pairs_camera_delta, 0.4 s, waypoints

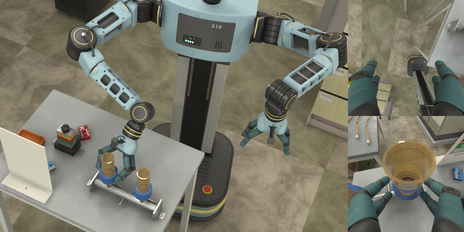R -204 178 1882, -47 86 20, -79 -51 34, 63, tips 19 -40 131, 19 39 131, -19 39 131, -19 -38 131. L 276 79 1747, -7 62 78, -98 -19 7, 112, tips 19 66 131, 19 -66 131, -19 -66 131, -19 66 131. Base. Camera 1720, 7 -62 -78

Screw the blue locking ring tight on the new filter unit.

R: position x=-8 y=+1 z=-7 rotation rx=+1.8 ry=-33.1 rz=-41.0 grip=-1 thumb thumb_x=+0 thumb_y=+0 thumb_z=+0 index index_x=+0 index_y=+0 index_z=+0 middle middle_x=+0 middle_y=+1 middle_z=+0 ring ring_x=+0 ring_y=+0 ring_z=+0 | L: position x=-1 y=-1 z=+0 rotation rx=-0.1 ry=+0.1 rz=-0.1 | base forward=+0 left=+0 turn_left=+0.0
